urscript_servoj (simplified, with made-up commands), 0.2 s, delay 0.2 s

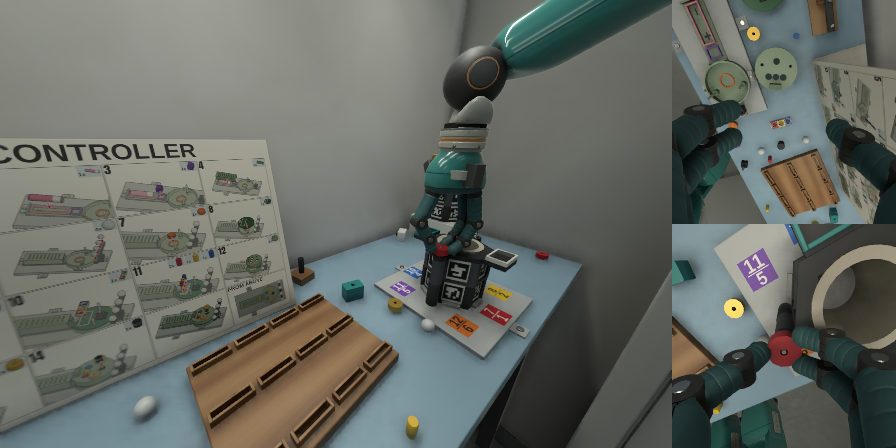R joints 56 115 -68 130 96 -59 156, 283 -432 129, 1 1 -100, -58 -81 -2, 14, tips 0 -18 145, 12 14 146, -12 13 146. L joints 102 59 -69 95 -77 97 30, 478 165 293, 0 0 -100, 87 -50 0, 62, tips 0 40 145, 12 -39 146, -12 -39 146. Torso joints 475. Base. Head -46 20. Camera 173 -67 288, 65 -67 -34, -72 -70 0
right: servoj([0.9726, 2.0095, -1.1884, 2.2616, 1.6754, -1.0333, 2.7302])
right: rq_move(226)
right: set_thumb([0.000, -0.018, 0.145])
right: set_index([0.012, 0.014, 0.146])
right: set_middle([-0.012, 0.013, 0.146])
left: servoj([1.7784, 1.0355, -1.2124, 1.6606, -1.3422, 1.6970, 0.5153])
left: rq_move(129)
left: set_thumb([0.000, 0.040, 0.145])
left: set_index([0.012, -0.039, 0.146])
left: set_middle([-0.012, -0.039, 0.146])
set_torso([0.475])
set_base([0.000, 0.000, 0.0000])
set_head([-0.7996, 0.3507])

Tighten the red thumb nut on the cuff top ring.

right: servoj([0.9711, 2.0109, -1.1790, 2.2571, 1.6877, -1.0436, 2.4975])
right: rq_move(208)
right: set_thumb([0.000, -0.023, 0.144])
right: set_index([0.012, 0.019, 0.146])
right: set_middle([-0.012, 0.018, 0.146])
left: servoj([1.7773, 1.0343, -1.2132, 1.6591, -1.3426, 1.6965, 0.5145])
left: rq_move(128)
left: set_thumb([0.000, 0.041, 0.146])
left: set_middle([-0.012, -0.040, 0.146])
